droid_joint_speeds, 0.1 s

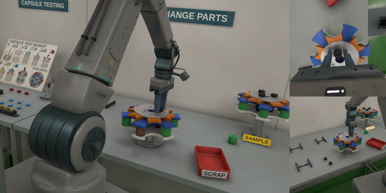R joints -5 28 3 101 -1 51 98, 566 60 151, 0 1 -100, -100 0 0, 36. Torso joints 549. Base. Camera -242 -330 476, 83 47 -30, 52 -85 8

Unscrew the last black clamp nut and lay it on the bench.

[-0.43, 0.05, -0.56, -0.05, 0.32, 0.09, 1.97, 0.68, 0.000, 0.000, 0.000, 0.00]
